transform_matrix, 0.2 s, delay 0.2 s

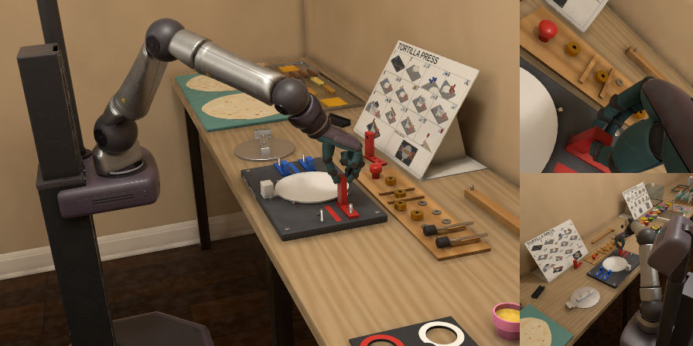R 532 -437 93, 1 -3 -100, 100 0 1, 11, tips 16 31 124, 24 58 126, 6 57 126, -10 42 56, -22 42 51. Base. Camera 34 -1705 682, 22 90 -39, 96 -26 -7
matrix: 0.000 1.000 0.011 0.532 1.000 0.001 -0.025 -0.437 -0.025 0.011 -1.000 0.093; gripper: 0.011; thumb: 0.016 0.031 0.124; index: 0.024 0.058 0.126; middle: 0.006 0.057 0.126; ring: -0.010 0.042 0.056; little: -0.022 0.042 0.051
base: 0.000 0.000 0.000

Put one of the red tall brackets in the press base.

matrix: -0.001 1.000 0.010 0.532 1.000 0.001 -0.025 -0.437 -0.025 0.010 -1.000 0.090; gripper: 0.037; thumb: 0.016 0.020 0.124; index: 0.024 0.072 0.125; middle: 0.006 0.071 0.125; ring: -0.010 0.041 0.062; little: -0.021 0.039 0.055
